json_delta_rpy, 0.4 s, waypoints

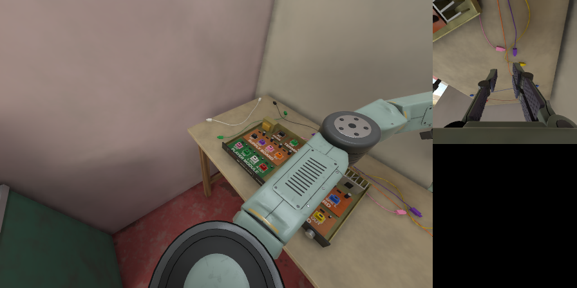R 441 -627 143, -39 -6 -92, 24 -97 -4, 30. Base. Camera 234 0 546, 67 0 -75, 0 -100 0

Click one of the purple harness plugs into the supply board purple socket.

{"arm": {"position": {"x": -14.7, "y": -34.2, "z": -69.8}, "rotation": {"roll": -1.5, "pitch": 6.9, "yaw": 6.1}}, "base": {"forward": -0.2, "left": -0.2, "turn_left": 0.0}}
